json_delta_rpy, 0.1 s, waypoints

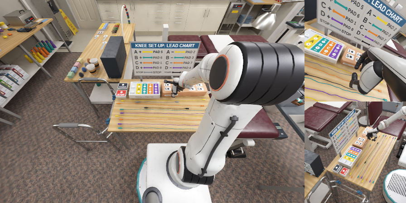R 578 -9 184, -5 12 -99, 98 -18 -7, 5, tips 25 49 154, 26 87 157, 9 62 106, -15 57 94, -30 56 85. Base. Head 0 54. Camera 14 156 864, 58 0 -81, 0 -100 0

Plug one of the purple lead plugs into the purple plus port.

{"arm": {"position": {"x": 3.8, "y": 92.0, "z": -35.8}, "rotation": {"roll": 3.9, "pitch": -4.2, "yaw": -1.1}, "thumb": {"thumb_x": 0.0, "thumb_y": -0.6, "thumb_z": 0.1}, "index": {"index_x": -0.1, "index_y": 0.0, "index_z": 0.0}, "middle": {"middle_x": 0.0, "middle_y": 0.0, "middle_z": 0.2}, "ring": {"ring_x": 0.9, "ring_y": 0.4, "ring_z": 0.0}, "little": {"little_x": 0.4, "little_y": 0.0, "little_z": 0.1}}, "base": {"forward": 0.1, "left": 0.0, "turn_left": 0.0}, "head": {"pan": -0.6, "tilt": -0.3}}
